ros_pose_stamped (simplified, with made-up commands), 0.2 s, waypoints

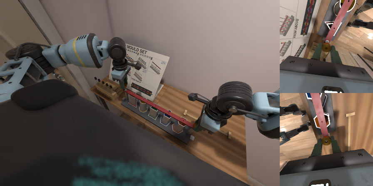R 379 -118 135, 0 0 -100, 100 -9 0, 28. L 419 295 158, 1 0 -100, -99 -13 -1, 29. Base. Head 28 51. Camera 122 35 553, 56 30 -77, 47 -88 0
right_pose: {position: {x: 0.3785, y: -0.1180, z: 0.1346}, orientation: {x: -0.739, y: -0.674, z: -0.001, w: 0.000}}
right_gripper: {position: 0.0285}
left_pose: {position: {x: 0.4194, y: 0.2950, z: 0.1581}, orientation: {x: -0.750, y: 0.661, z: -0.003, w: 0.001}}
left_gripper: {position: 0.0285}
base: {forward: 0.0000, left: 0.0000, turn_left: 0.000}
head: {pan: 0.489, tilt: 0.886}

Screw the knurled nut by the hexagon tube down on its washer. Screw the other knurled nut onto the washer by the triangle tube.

right_pose: {position: {x: 0.3794, y: -0.1175, z: 0.1346}, orientation: {x: -0.874, y: -0.487, z: -0.001, w: 0.000}}
right_gripper: {position: 0.0169}
left_pose: {position: {x: 0.4187, y: 0.2901, z: 0.1511}, orientation: {x: -0.761, y: 0.648, z: -0.001, w: -0.003}}
left_gripper: {position: 0.0187}
head: {pan: 0.487, tilt: 0.886}
